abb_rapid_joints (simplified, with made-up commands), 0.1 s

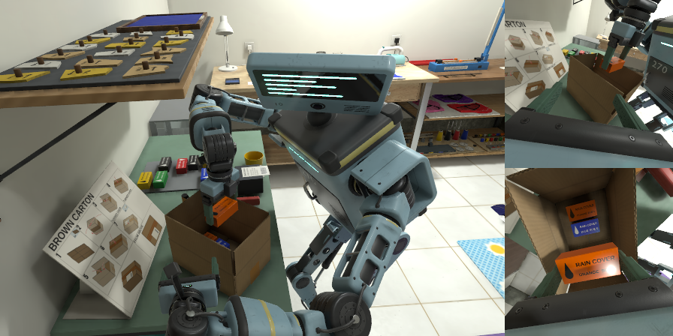R joints 140 10 -97 97 -71 87 144, 439 13 215, 3 -5 -100, -85 -52 0, 93. L joints 88 33 -35 64 -53 97 -73, 572 189 223, -25 -94 -24, -97 26 -1, 95. Torso joints 388. Base. Camera 631 742 802, -32 -80 -51, -92 39 -4
T_ROB_R: MoveAbsJ [140.1,10.1,-96.8,97.0,-70.7,87.3,143.6], v10, fine, tool0;
T_ROB_R: g_MoveTo 93.5;
T_ROB_L: MoveAbsJ [87.9,33.4,-34.7,64.4,-53.0,97.2,-73.1], v10, fine, tool0;
T_ROB_L: g_MoveTo 94.8;
Set_torso [388.4];
Set_base [0.0,0.0,0.0];

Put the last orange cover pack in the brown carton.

T_ROB_R: MoveAbsJ [134.8,9.2,-101.0,98.8,-76.7,81.8,146.0], v400, fine, tool0;
T_ROB_R: g_MoveTo 89.7;
